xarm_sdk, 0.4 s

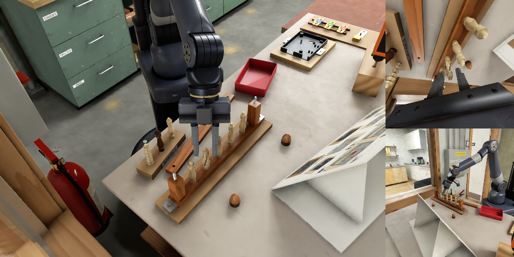R 600 -73 1008, 41 -18 -89, 38 92 -1, 31. Camera 1033 -223 1561, -67 19 -72, 34 94 -7
arm.set_servo_cartesian([600.0, -73.0, 1008.4, -179.4, 26.6, 157.8])
arm.set_gripper_position(239)

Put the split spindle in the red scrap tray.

arm.set_servo_cartesian([601.4, -73.1, 1004.1, -179.8, 26.8, 157.6])
arm.set_gripper_position(0)
